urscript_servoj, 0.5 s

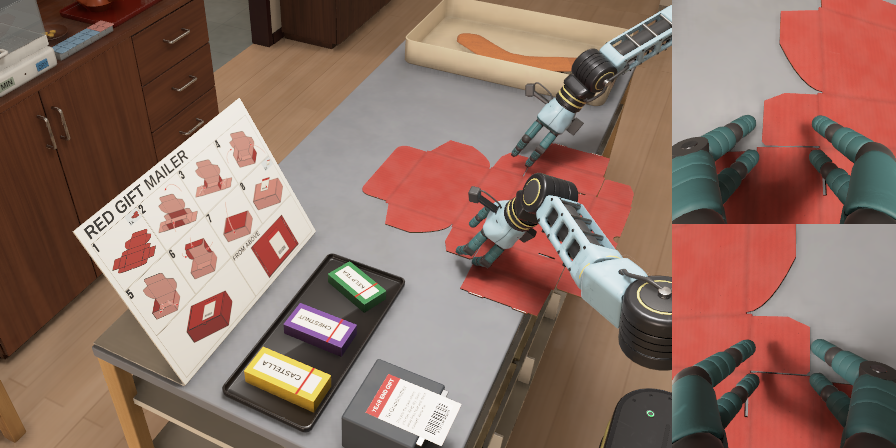R joints 112 46 -125 103 -93 43 -29, 565 -166 871, 41 23 -88, 0 -97 -25, 50, tips 19 -33 131, 19 33 131, -19 33 131, -19 -33 131. L joints 82 56 -90 110 -119 57 -24, 564 170 874, 54 -21 -82, -1 -97 25, 50, tips 19 33 131, 19 -33 131, -19 -32 130, -19 33 131. Torso joints 620. Base. Camera 311 1177 1764, 37 -67 -64, -88 -47 -1
servoj([1.9569, 0.8056, -2.1827, 1.7944, -1.6155, 0.7522, -0.5055]) # right
rq_move(142) # right
set_thumb([0.019, -0.033, 0.131]) # right
set_index([0.019, 0.033, 0.131]) # right
set_middle([-0.019, 0.033, 0.131]) # right
set_ring([-0.019, -0.033, 0.131]) # right
servoj([1.4248, 0.9773, -1.5667, 1.9255, -2.0766, 0.9874, -0.4168]) # left
rq_move(141) # left
set_thumb([0.019, 0.033, 0.131]) # left
set_index([0.019, -0.033, 0.131]) # left
set_middle([-0.019, -0.032, 0.130]) # left
set_ring([-0.019, 0.033, 0.131]) # left
set_torso([0.620])
set_base([0.000, 0.000, 0.0000])

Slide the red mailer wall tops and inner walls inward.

servoj([1.9836, 0.6755, -2.1217, 1.7326, -1.4605, 0.9264, -0.5220]) # right
rq_move(129) # right
set_thumb([0.019, -0.036, 0.131]) # right
set_index([0.019, 0.036, 0.131]) # right
set_middle([-0.019, 0.038, 0.132]) # right
set_ring([-0.019, -0.037, 0.131]) # right
servoj([1.4654, 0.9809, -1.5190, 2.0293, -2.0366, 1.1266, -0.1783]) # left
set_middle([-0.019, -0.038, 0.132]) # left
set_base([0.000, 0.000, -0.0004])
